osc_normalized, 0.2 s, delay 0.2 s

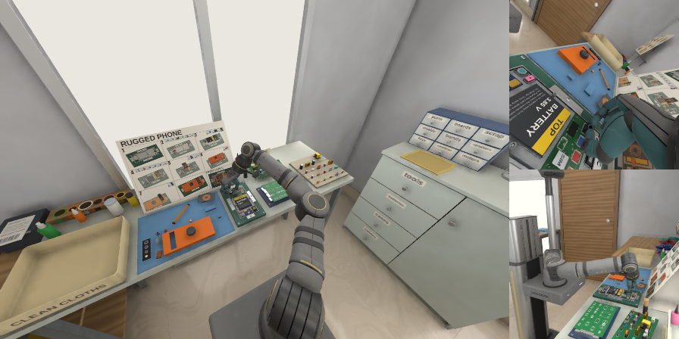R 531 -23 874, 0 0 -100, 10 100 0, 3, tips 15 27 90, 16 49 92, 6 36 58. Base. Camera 16 119 1430, 69 -35 -63, -46 -89 0

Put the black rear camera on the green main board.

[-0.003, -0.005, -0.005, 0.000, 0.000, 0.000, 1.00, 0.000, 0.000, 0.000, 0.000, 0.000, 0.000, 0.000, 0.000, 0.000, 0.000, 0.000, 0.000]
